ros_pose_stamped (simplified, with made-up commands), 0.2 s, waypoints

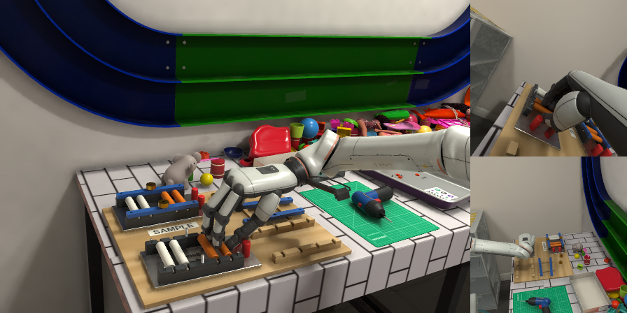R 582 217 54, 11 48 -87, 23 84 49, 16, tips 20 48 177, 34 84 178, 9 86 178, -14 61 79, -31 59 72. Camera -23 685 539, 73 -58 -37, -60 -80 7
pose: {position: {x: 0.5817, y: 0.2169, z: 0.0539}, orientation: {x: 0.125, y: 0.959, z: 0.255, w: 0.023}}
gripper: {position: 0.0164}
thumb: {thumb_x: 0.0203, thumb_y: 0.0476, thumb_z: 0.1771}
index: {index_x: 0.0338, index_y: 0.0844, index_z: 0.1782}
middle: {middle_x: 0.0091, middle_y: 0.0862, middle_z: 0.1778}
ring: {ring_x: -0.0140, ring_y: 0.0609, ring_z: 0.0792}
little: {little_x: -0.0312, little_y: 0.0595, little_z: 0.0718}

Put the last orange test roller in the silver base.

pose: {position: {x: 0.5824, y: 0.2159, z: 0.0726}, orientation: {x: 0.129, y: 0.958, z: 0.253, w: 0.022}}
gripper: {position: 0.0236}
thumb: {thumb_x: 0.0204, thumb_y: 0.0435, thumb_z: 0.1771}
index: {index_x: 0.0338, index_y: 0.0884, index_z: 0.1782}
middle: {middle_x: 0.0091, middle_y: 0.0879, middle_z: 0.1778}
ring: {ring_x: -0.0142, ring_y: 0.0613, ring_z: 0.0790}
little: {little_x: -0.0304, little_y: 0.0590, little_z: 0.0724}
